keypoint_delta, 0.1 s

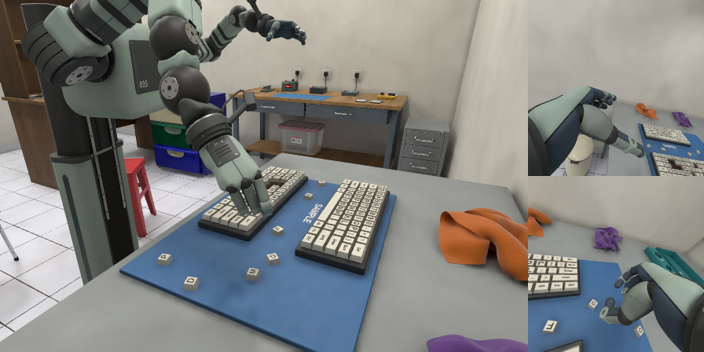R -3 215 402, 36 93 13, 37 -2 -93, 12, tips 14 21 90, 15 55 91, 5 37 61, -8 34 54. L 64 -30 1013, 1 42 -91, -100 9 3, 81, tips 13 10 103, 18 -89 104, 3 -89 105, -11 -90 102. Base. Camera 311, 0 37 93, 100 0 0

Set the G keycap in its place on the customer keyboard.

R515535502490503499491503490t500499501i499503502m500500502r500500502 L500500500500500499500500499 B500500500
